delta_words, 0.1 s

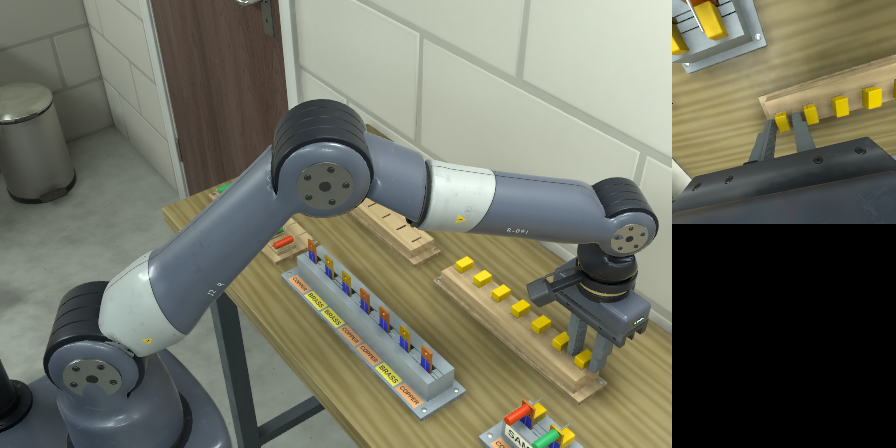R 287 779 691, 0 100 1, -57 0 82, 26. Base. Camera 827, -3 62 78, 100 4 0

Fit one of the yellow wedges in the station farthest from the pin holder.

R near 1 tipaway 0 close 26 B500500500
